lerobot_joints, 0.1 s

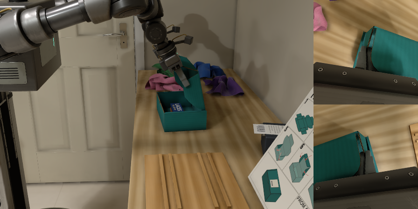R joints 109 10 -108 96 -71 -12 -3, 621 -71 181, 49 1 -87, -1 -100 -2, 2. L joints 113 16 -114 105 -71 -12 8, 604 143 180, 48 7 -87, 17 -99 2, 2. Torso joints 690. Base. Camera 483 -1281 538, 3 94 -34, 100 -3 -1
{"right_j1.pos": 109.1, "right_j2.pos": 9.6, "right_j3.pos": -107.8, "right_j4.pos": 95.8, "right_j5.pos": -70.8, "right_j6.pos": -12.0, "right_j7.pos": -3.5, "right_grip.pos": 2, "left_j1.pos": 113.1, "left_j2.pos": 16.0, "left_j3.pos": -113.5, "left_j4.pos": 105.1, "left_j5.pos": -71.0, "left_j6.pos": -12.0, "left_j7.pos": 7.6, "left_grip.pos": 2, "t1.pos": 690.1, "forward.pos": 0.0, "left.pos": 0.0, "turn_left.pos": 0.0}

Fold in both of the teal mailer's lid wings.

{"right_j1.pos": 108.4, "right_j2.pos": 10.0, "right_j3.pos": -109.7, "right_j4.pos": 104.3, "right_j5.pos": -70.6, "right_j6.pos": -22.8, "right_j7.pos": 4.3, "right_grip.pos": 3, "left_j1.pos": 112.7, "left_j2.pos": 14.5, "left_j3.pos": -115.9, "left_j4.pos": 112.7, "left_j5.pos": -72.3, "left_j6.pos": -22.4, "left_j7.pos": 16.9, "left_grip.pos": 3, "t1.pos": 690.2, "forward.pos": 0.1, "left.pos": 0.0, "turn_left.pos": 0.0}
